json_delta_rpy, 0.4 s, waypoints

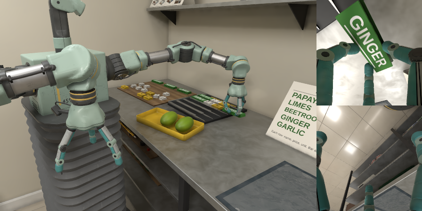R 440 -110 188, 0 0 -100, 0 100 0, 142, tips 0 -82 147, 71 41 147, -71 41 147. L 391 693 75, 1 0 -100, 16 99 1, 42, tips 0 33 147, 23 -14 145, -23 -14 145. Base. Camera 945 -313 523, -70 61 -36, 66 75 0

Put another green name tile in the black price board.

{"right": {"position": {"x": -0.1, "y": 0.2, "z": 0.0}}, "left": {"position": {"x": -10.0, "y": 1.4, "z": -31.7}, "rotation": {"roll": -0.7, "pitch": -3.4, "yaw": 0.0}, "grip": 0.19, "thumb": {"thumb_x": 0.0, "thumb_y": -13.0, "thumb_z": -4.0}, "index": {"index_x": -2.2, "index_y": 8.6, "index_z": -2.0}, "middle": {"middle_x": 0.0, "middle_y": 8.0, "middle_z": -1.0}}, "base": {"forward": 0.0, "left": -0.1, "turn_left": 0.0}}
